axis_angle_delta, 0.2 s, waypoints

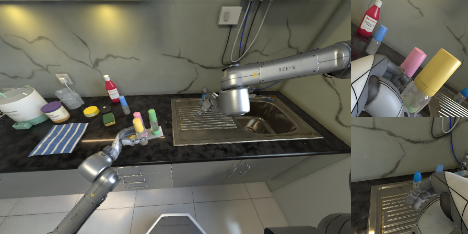R 572 -130 1091, 29 47 -83, 87 -49 3, 56, tips 13 15 134, 25 87 135, 7 87 135, -11 44 71. L 504 164 980, 43 -84 -34, -89 -45 -2, 36, tips 14 -24 134, 26 -75 136, 7 -77 135, -11 -76 131. Camera 135 -2 1465, 71 -2 -70, -3 -100 0

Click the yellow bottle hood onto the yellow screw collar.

right position: 0.0 0.0 0.0; gripper: 5.6; thumb: 0.0 0.0 0.0; index: 0.0 0.0 0.0; middle: 0.0 0.0 0.0; ring: 0.0 0.0 0.0
left position: 2.1 4.8 0.2; rotation: 0.00 0.00 1.00 4.5; gripper: 2.1; thumb: -0.1 -1.4 -0.3; index: -0.1 0.6 -0.2; middle: 0.0 0.4 -0.1; ring: 0.0 0.3 -0.1
